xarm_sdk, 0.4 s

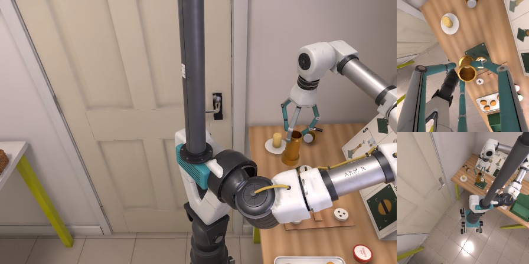R 363 -22 236, -3 11 -99, -9 -99 -10, 44, tips 0 -26 199, 27 14 200, -26 13 200. Base. Camera -338 -556 985, 40 65 -65, 81 -58 -7
arm.set_servo_cartesian([362.9, -22.2, 236.1, -174.0, 2.0, -5.0])
arm.set_gripper_position(216)
arm.move_thumb(0.0, -26.3, 199.2)
arm.move_index(27.0, 13.9, 200.2)
arm.move_middle(-26.0, 13.1, 200.2)
base.move(0.0, 0.0, 0.0)

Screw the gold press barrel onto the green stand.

arm.set_servo_cartesian([376.2, -78.4, 237.8, -168.1, 0.0, 7.1])
arm.set_gripper_position(144)
arm.move_thumb(0.0, -26.9, 200.0)
arm.move_index(-3.5, 7.9, 191.2)
arm.move_middle(2.5, 10.9, 191.7)
base.move(0.0, 0.1, 0.0)
